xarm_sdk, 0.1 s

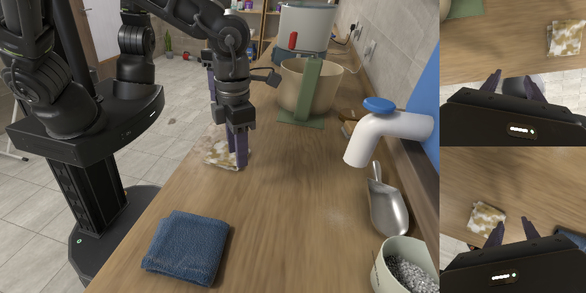R 547 -156 955, 10 7 -99, 58 -81 0, 46. L 418 110 978, 10 -4 -99, -34 -94 0, 60. Camera 648 -600 1296, -25 78 -58, 95 32 2
right.set_servo_cartesian([547.0, -156.2, 955.2, -180.0, -7.1, 35.7])
right.set_gripper_position(354)
left.set_servo_cartesian([417.5, 110.3, 977.6, 179.9, -6.1, -20.0])
left.set_gripper_position(460)

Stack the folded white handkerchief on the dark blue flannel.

right.set_servo_cartesian([544.6, -136.1, 950.4, -179.8, -8.2, 49.2])
left.set_servo_cartesian([417.6, 110.3, 977.5, 179.9, -6.1, -20.0])
